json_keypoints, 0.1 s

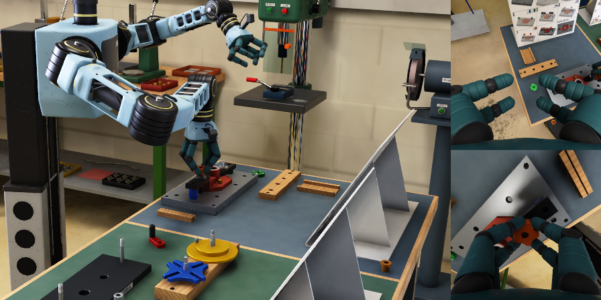R 372 -83 98, 0 0 -100, -88 -47 0, 6, tips 20 -8 128, 19 14 130, -19 14 130, -19 -16 131. L 509 237 332, 56 -49 -67, -65 -76 0, 29, tips 19 23 109, 19 -23 109, -19 -23 109, -19 22 109. Base. Camera 511 -1755 655, -4 96 -29, 100 5 3
{"right": {"points": [371.8, -82.0, 217.7, 383.8, -76.6, 97.7, 360.7, -88.7, 97.7], "thumb": [20.5, -8.2, 128.2], "index": [18.6, 14.0, 130.0], "middle": [-18.6, 14.0, 129.9], "ring": [-18.6, -16.0, 130.9]}, "left": {"points": [441.6, 295.0, 412.3, 493.0, 218.0, 332.0, 525.1, 255.2, 332.0], "thumb": [18.5, 22.7, 108.9], "index": [18.6, -22.7, 109.2], "middle": [-18.6, -22.9, 108.7], "ring": [-18.6, 22.4, 109.0]}, "base": [0.0, 0.0, 0.000]}

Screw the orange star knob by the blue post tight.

{"right": {"points": [374.3, -82.0, 217.8, 385.7, -83.9, 97.8, 362.9, -79.6, 97.8], "thumb": [18.4, -11.7, 129.1], "index": [18.6, 9.5, 128.5], "middle": [-18.6, 10.0, 128.4], "ring": [-18.6, -9.5, 128.4]}, "left": {"points": [442.3, 295.1, 412.0, 493.6, 218.2, 331.7, 525.7, 255.2, 331.7], "thumb": [18.5, 22.1, 108.8], "index": [18.6, -22.9, 109.3], "middle": [-18.6, -23.0, 108.6], "ring": [-18.6, 22.5, 108.9]}, "base": [0.1, -0.1, 0.000]}
